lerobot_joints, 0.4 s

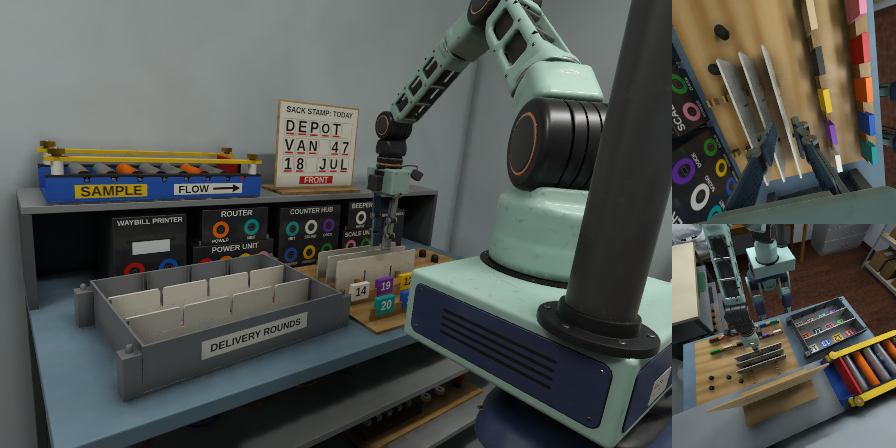R joints 40 48 23 89 -23 48 -97, 535 -231 898, 0 0 -100, -100 3 0, 28. Torso joints 392. Base. Camera -196 522 1171, 75 -62 -23, -62 -78 9
{"j1.pos": 40.3, "j2.pos": 47.5, "j3.pos": 23.2, "j4.pos": 88.9, "j5.pos": -23.3, "j6.pos": 48.3, "j7.pos": -96.6, "grip.pos": 20, "t1.pos": 392.1, "forward.pos": 0.0, "left.pos": 0.0, "turn_left.pos": 0.0}

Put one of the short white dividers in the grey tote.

{"j1.pos": 39.8, "j2.pos": 49.2, "j3.pos": 22.5, "j4.pos": 89.2, "j5.pos": -24.1, "j6.pos": 46.2, "j7.pos": -96.4, "grip.pos": 17, "t1.pos": 392.1, "forward.pos": 0.0, "left.pos": 0.0, "turn_left.pos": 0.0}
